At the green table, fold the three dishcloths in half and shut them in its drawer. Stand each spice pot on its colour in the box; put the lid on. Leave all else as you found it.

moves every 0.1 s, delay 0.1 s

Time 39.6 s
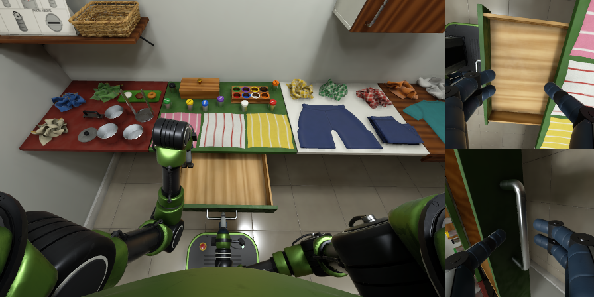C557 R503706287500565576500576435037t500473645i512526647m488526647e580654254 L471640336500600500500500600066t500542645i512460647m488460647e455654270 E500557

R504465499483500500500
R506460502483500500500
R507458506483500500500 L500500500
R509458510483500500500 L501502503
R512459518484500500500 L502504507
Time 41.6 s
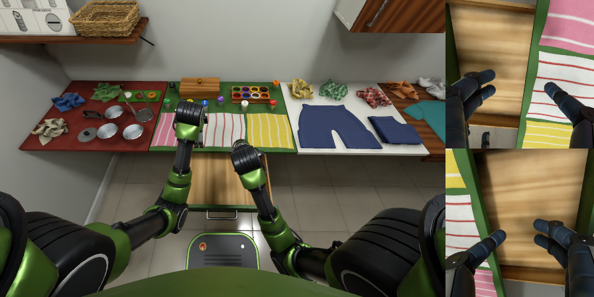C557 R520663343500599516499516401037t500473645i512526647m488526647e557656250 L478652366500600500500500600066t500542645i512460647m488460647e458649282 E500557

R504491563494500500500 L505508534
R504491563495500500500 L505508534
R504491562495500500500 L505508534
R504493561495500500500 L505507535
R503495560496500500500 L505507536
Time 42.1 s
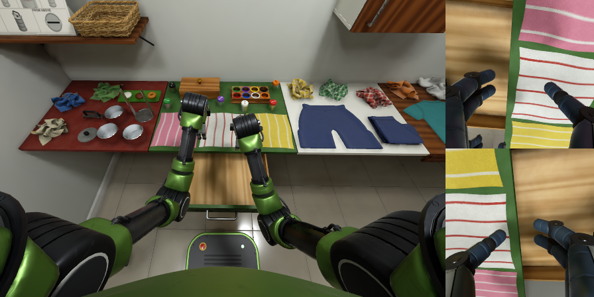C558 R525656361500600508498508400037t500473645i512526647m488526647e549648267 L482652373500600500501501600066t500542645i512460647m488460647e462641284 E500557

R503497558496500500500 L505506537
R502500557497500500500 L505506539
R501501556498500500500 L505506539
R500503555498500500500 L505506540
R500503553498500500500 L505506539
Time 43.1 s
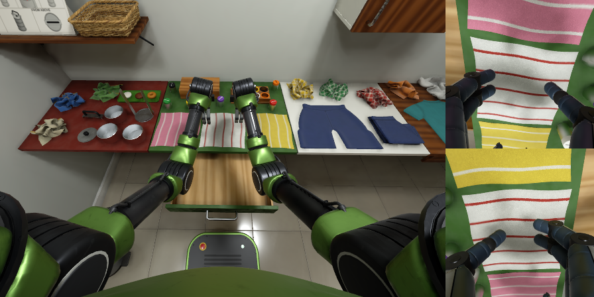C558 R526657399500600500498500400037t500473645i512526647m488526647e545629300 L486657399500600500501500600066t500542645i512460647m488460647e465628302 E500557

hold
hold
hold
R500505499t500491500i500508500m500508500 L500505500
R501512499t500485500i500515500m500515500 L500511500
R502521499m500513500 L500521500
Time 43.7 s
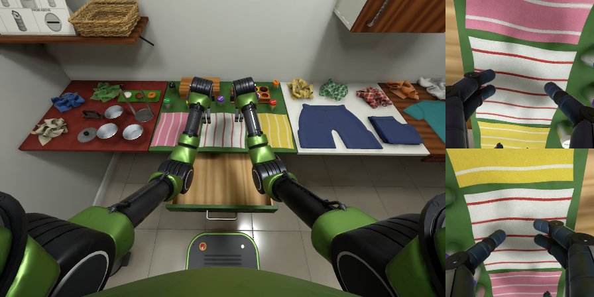C558 R526657400500600500499500400040t500471645i512528647m488528647e545628302 L486657400500600500501500600066t500542645i512460647m488460647e465628303 E500557

R502529499 L500528501
R502533500 L500534501
R502536500i500501500 L500536501
R502535500 L500536501
R502535499 L501534501
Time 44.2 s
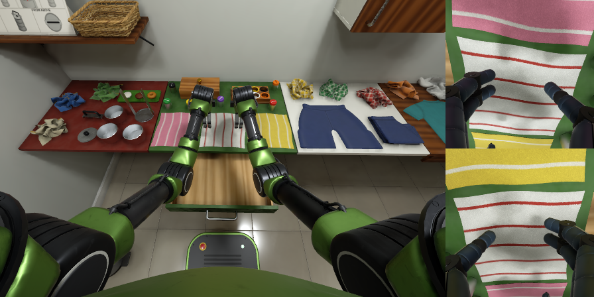C558 R526667400500600500499500400065t500458645i512541647m488540647e545630300 L486668401500600500501500600066t500542645i512460647m488460647e465629301 E500557

R502531499 L501531501
R502527499 L500527501
R501521500 L500521500
R501516499 L500516499
R500511499 L500511499
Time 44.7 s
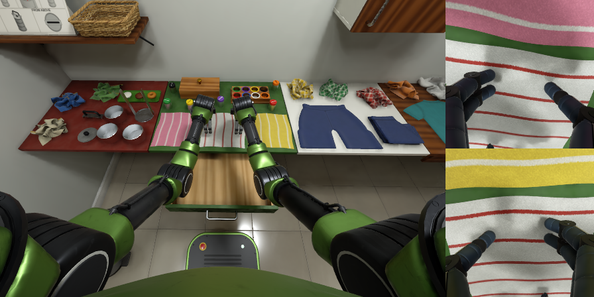C558 R527680400500600500499500400066t500458645i512541647m488540647e546631298 L486680402500600500501500600066t500542645i512460647m488460647e464630300 E500557

R500508499 L500508499
hold
hold
hold
R500502499 L500502499i500499500m500499500
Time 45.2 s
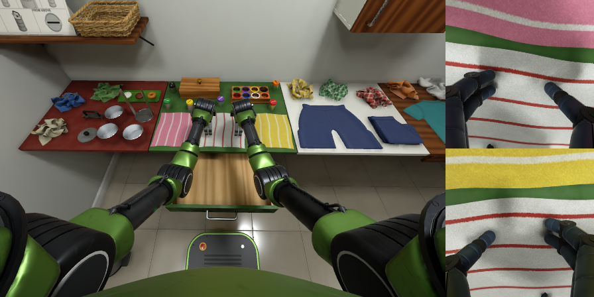C557 R520686406500600500499500400066t500458645i512541647m488541647e539635303 L479686407500600500501500600066t500542645i512460647m488460647e457634305 E500557

R500503499
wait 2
Rt500504500i500496500m500496500 L500502499t500496500i500504500m500504500
Rt500512500i500488500m500488500 Lt500488500i500512500m500512500
Rt500512500 Lt500488500
Rt500512500i500488500m500488500 Lt500488500i500512500m500512500
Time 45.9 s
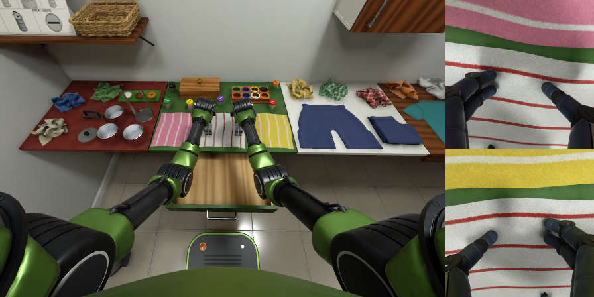C557 R524687407500600500500500400058t500464646i512538647m488538647e544635306 L483687408500600500500500600056t500536645i512463647m488463647e462634307 E500557

Rt500512500i500488500m500488500 Lt500489500i500512500m500512500
Rt500505500i500496500m500500499 Lt500495500i500513500m500512500
Rt500505500i500501500m500502500 Lt500495500i500500499m500511500
Rt500506498i500496499m500494499 Lt500491497i500510498m500506498
Rt500515495i500487497m500485497 Lt500481493i500519495m500511496
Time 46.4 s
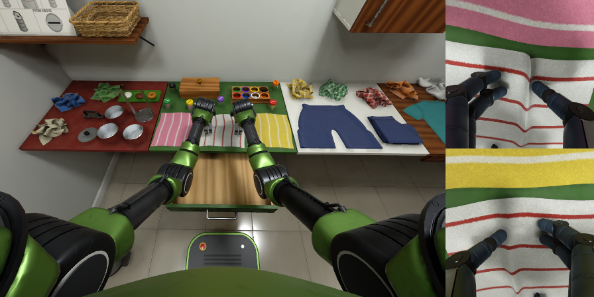C557 R524687408500600500500500400042t500475646i512533647m488534647e544635306 L483687409500600499500501600036t500524645i512467647m488476647e462634308 E500557

Rt500523491i500479495m500478495 Lt500475489i500524494m500518494
Rt500521491i500479495m500477495 Lt500481492
Rt500515494i500484496m500481496 Lt500492498i500509498m500509498
Rt500506499i500492499m500490498 Lt500501503i500501501m500502501
Rt500499503i500498501m500497500 L500499498t500504504i500499502m500500501
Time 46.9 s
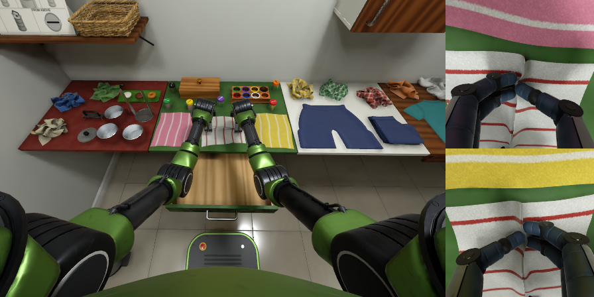C558 R527684400500600500499500400000t500498637i512512642m488514643e546631298 L486683402500600500501500600000t500503638i512488643m488488643e464630300 E500557

Rt500496504i500500502m500499501 Lt500505504i500498502m500498501
R500500499t500495504i500502501m500500501 Lt500505504i500497502m500498502
Rt500495504i500503502m500501502 Lt500504503m500497502
Rt500496503i500504502m500502502 Lt500503502i500497502
Rt500497502
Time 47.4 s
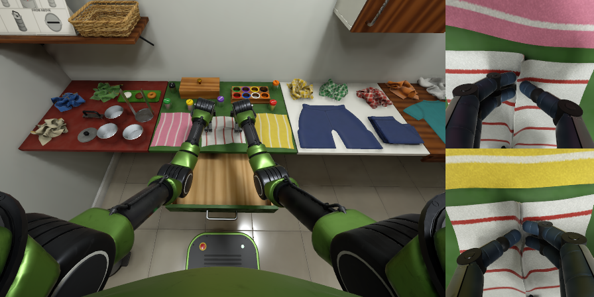C558 R527683400500600500499500400004t500492643i512512644m488514644e546631298 L486683402500600500501500600004t500509643i512487645m488488645e464630300 E500557

Lt500502501
Rt500499501i500501501m500501501 Lt500500501i500499501m500499501
Rt500507497i500496499m500495499 Lt500493497i500504499m500505499
Rt500515492i500489496m500489496 Lt500484492i500511496m500512496
Rt500519489i500485494m500484494 Lt500480488i500516493m500516493
Rt500516491 Lt500484491
Lm500515493
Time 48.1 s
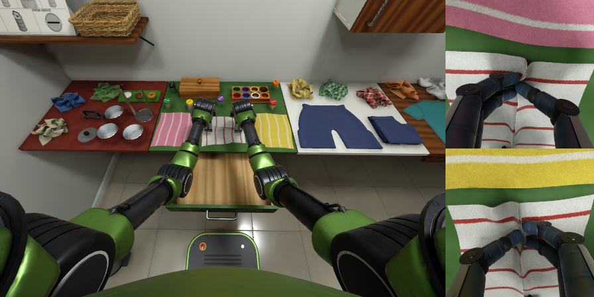C558 R527683400500600500499500400000t500496641i512511644m488512644e546631298 L486683402500600500501500600000t500503641i512491644m488490645e464630301 E500557

hold
hold
R500495499 L500495498
R500489499 L500489498
R500483499i500487495 L500484498m500514494
R500479499m500486494 L500480499t500486492i500512495
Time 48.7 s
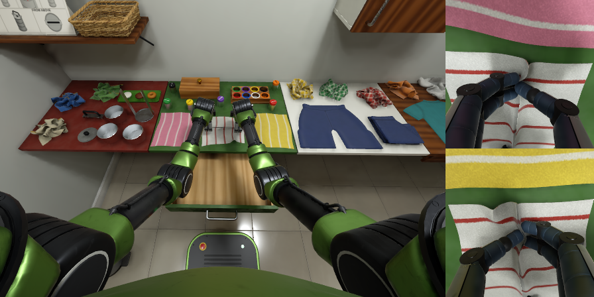C558 R527683400500600500499500400000t500497641i512510644m488511645e546631298 L486682402500600500501500600000t500501641i512492644m488492644e464630300 E500557

R500478499 L500478499i500511496
R500478499t500516491i500487494 L500478499m500511495
R500479499 L500479499
R500480499 L500480499t500488494
R500485499 L500485499m500511495
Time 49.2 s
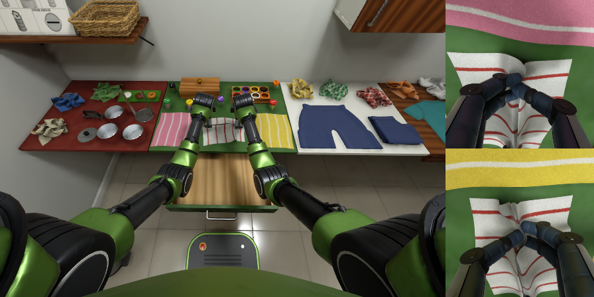C558 R527675400500600500498500400000t500497641i512510644m488511645e546631298 L486675402500600500501500600000t500498639i512495643m488494643e464630301 E500557

Li500511495m500512495
Rm500486494 Lt500488493
Li500512494m500513494
Lt500506506i500499503m500499503
Lt500507506
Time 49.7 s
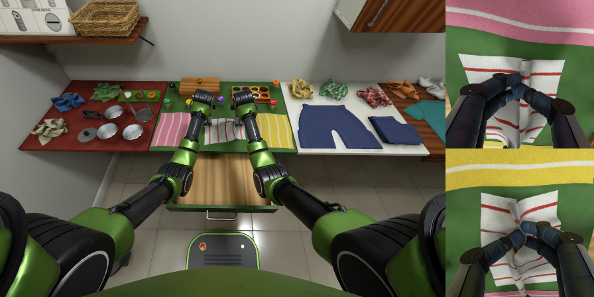C558 R527671400500600500499500400000t500497641i512510644m488511645e546630299 L486671402500600500501500600000t500498640i512494644m488495644e465629301 E500557

Lt500506504i500501502m500501502
Lt500501500i500502499m500503499
Lt500498498i500503498m500504498
Lt500499499i500502499m500502499
Lt500503501i500498500m500498500
Lt500519503i500483502m500482502
Lt500533503i500472502m500472502
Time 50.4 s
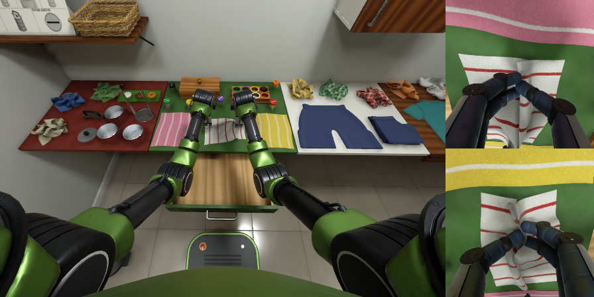C558 R527671400500600500499500400000t500497641i512510644m488511645e546630299 L486671402500600500501500600000t500503644i512494646m488494646e465629301 E500557

Lt500535501i500469501m500469501
Lt500527499i500475499m500476499
Lt500515498i500484498m500484498
hold
hold
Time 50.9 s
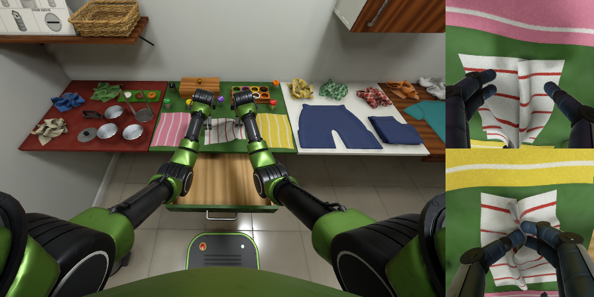C558 R527671400500600500499500400000t500497641i512510644m488511645e546630299 L486671402500600500501500600068t500544646i512458647m488459647e465629301 E500557

Li500498500
Lm500499500
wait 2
R500502499 L501502498
R500504499 L502505496
R500509499 L504511494
R500511499 L505514492
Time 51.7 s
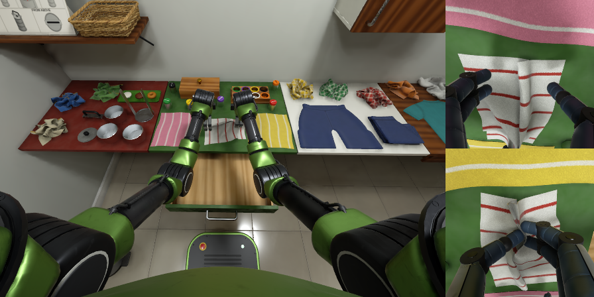C558 R527672400500600500499500400000t500497641i512510644m488511645e546631299 L487672401500600500501500600075t500546645i512454647m488455647e465630301 E500557

R500513499 L506517492
R500513499 L505517492
R500511499 L504515494
R500509499 L502513496
R500508499 L501512498
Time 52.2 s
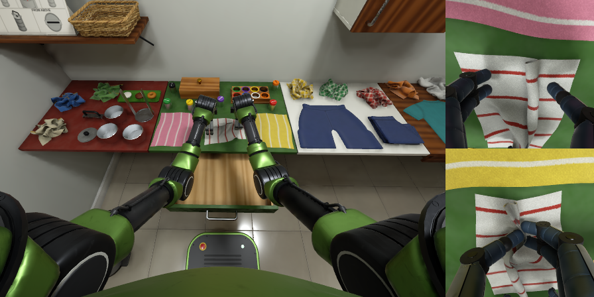C558 R527676400500600500499500400000t500497641i512510644m488511645e546631298 L488677399500600500501500600075t500546645i512454647m488455647e465632298 E500557

R500508499 L500512498
R500506499 L500510499
R500504499 L500508499
R500502499
hold
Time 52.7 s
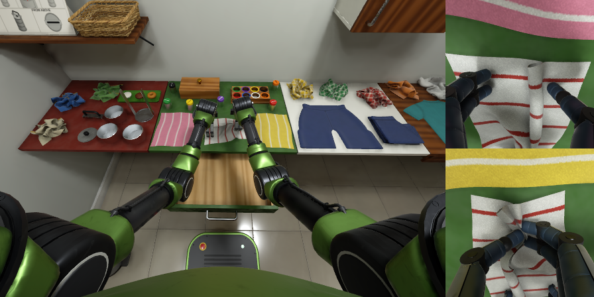C558 R527680400500600500499500400000t500497641i512510644m488511645e546631298 L489682399500600500501500600075t500546645i512454647m488455647e465632298 E500557

hold
hold
hold
Lt500504500i500496500m500496500
L500501500t500513500i500486500m500485500
Lt500519500i500475499m500474499
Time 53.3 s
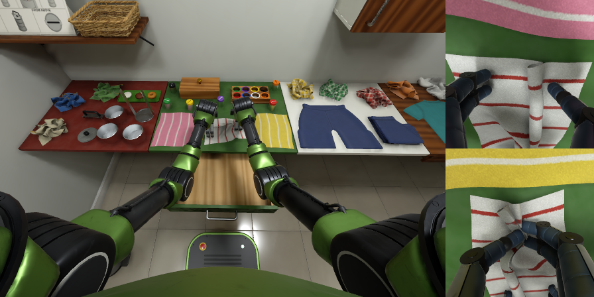C558 R527680400500600500499500400000t500497641i512510644m488511645e546631298 L489683399500600500501500600078t500548646i512453646m488454647e465632298 E500557

L500501500t500522501i500469498m500464496
L500501500i500474496m500468493
L500500501t500512499i500491499m500479493
L499501502t500509498i500503502m500501501
Lt500506498m500510505
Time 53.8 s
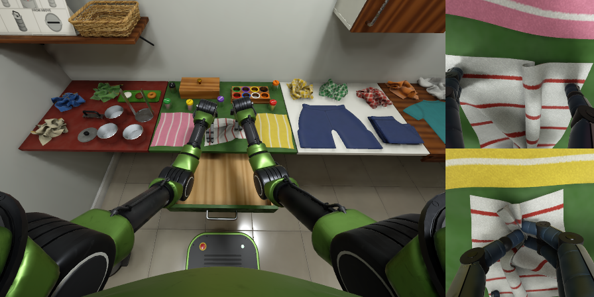C558 R527680400500600500499500400000t500497641i512510644m488511645e546631298 L489683400500600500501500600126t500574646i512420644m488413641e465632298 E500557

L499500502t500504498i500505501m500512505
L500499501i500504501
L500499502t500501499i500504501
Li500503501m500503501
L500499502t500497501i500503501
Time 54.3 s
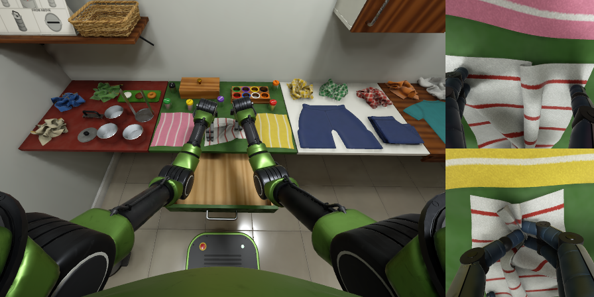C558 R527680400500600500499500400000t500497641i512510644m488511645e546631298 L489683400500600500501500600126t500578644i512425646m488425646e465631299 E500557

hold
L500500501m500502501
L500500501t500498501i500502501m500501500
L500500501m500500499
L500500501m500500499
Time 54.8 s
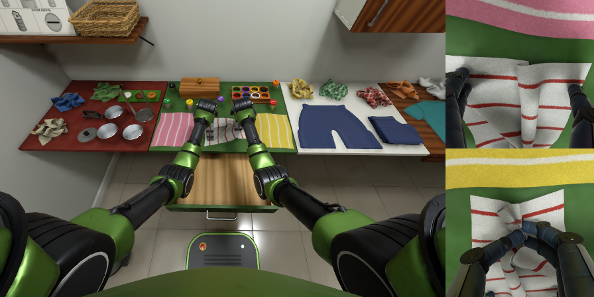C558 R527680400500600500499500400000t500497641i512510644m488511645e546631298 L489683401500600500501500600126t500576645i512426647m488426647e465630300 E500557

L500500501m500499500
L500500501
L500500501
hold
hold
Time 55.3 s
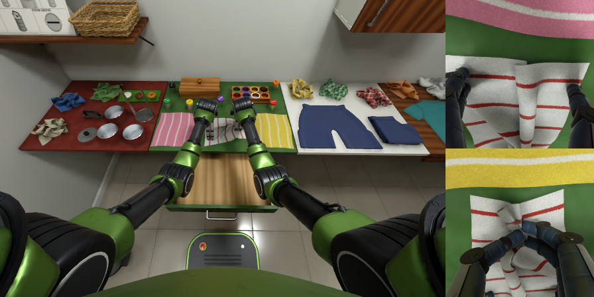C558 R527680400500600500499500400000t500497641i512510644m488511645e546631298 L489683402500600500501500600126t500574646i512426647m488425646e465630301 E500557

hold
L500499500499500500500t500501499
L500499500497500500500
L500497500495500499500i500501501
L500496500494500499500
L500496500494500500500i500499500
L500497500495500500500i500499499
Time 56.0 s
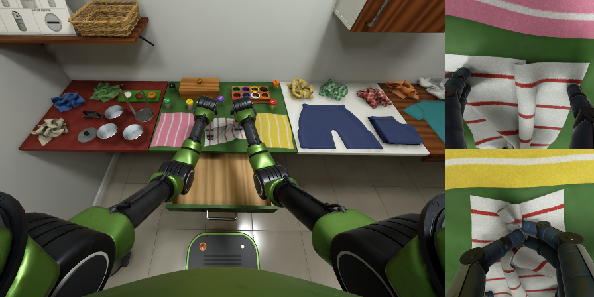C558 R527680400500600500499500400000t500497641i512510644m488511645e546631298 L489682402500600496501504600126t500575645i512427647m488426646e466628303 E500557

Lt500501500
hold
hold
L500500499499500500500
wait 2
L500500501
